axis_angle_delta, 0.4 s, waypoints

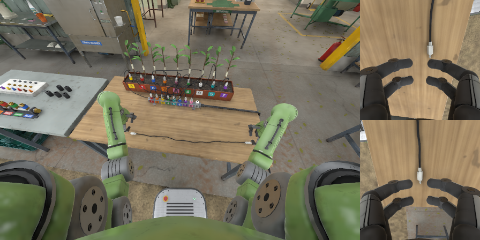R 425 -443 866, 0 0 -100, 100 -9 0, 24, tips 18 -20 130, 18 20 131, -18 20 131, -18 -20 130. L 517 329 879, 12 3 -99, -98 19 -11, 24, tips 18 20 130, 18 -20 131, -18 -20 131, -18 20 131. Base. Head 0 55. Camera 106 0 1521, 57 0 -82, 0 -100 0

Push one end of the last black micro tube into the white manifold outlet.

right position: 0.0 0.0 0.0; rotation: -0.99 0.10 0.00 0.5; gripper: 2.4; thumb: 0.0 0.0 0.0; index: 0.0 0.0 0.0; middle: 0.0 0.0 0.0; ring: 0.0 0.0 0.0
left position: -2.1 -0.6 -1.3; rotation: -0.26 0.97 0.01 6.8; thumb: 0.0 0.0 0.0; index: 0.0 0.0 0.0; middle: 0.0 0.0 0.0; ring: 0.0 0.0 0.0
base: 0.0 0.0 0.0
